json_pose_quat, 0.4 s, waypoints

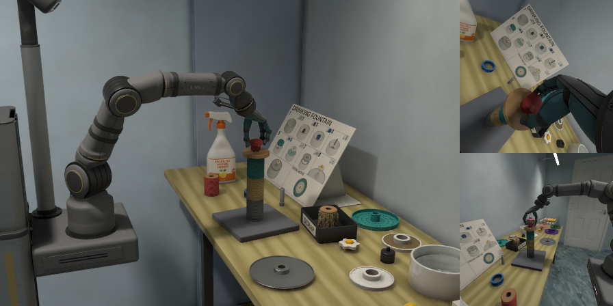R 560 -6 274, -2 -2 -100, 94 34 -2, 46, tips 13 10 105, 18 69 106, 3 69 105. Base. Camera -49 -1522 722, 31 91 -28, 94 -33 0
{"arm": {"position": [0.560, -0.006, 0.274], "rotation": [0.002, -0.574, -0.819, 0.012], "gripper": 0.046, "thumb": [0.013, 0.010, 0.105], "index": [0.018, 0.069, 0.106], "middle": [0.003, 0.069, 0.105]}, "base": [0.000, 0.000, 0.000]}

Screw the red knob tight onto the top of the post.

{"arm": {"position": [0.561, -0.006, 0.278], "rotation": [-0.001, -0.133, -0.991, 0.000], "gripper": 0.047, "thumb": [0.013, 0.009, 0.105], "middle": [0.003, 0.068, 0.105]}, "base": [0.000, 0.000, -0.001]}
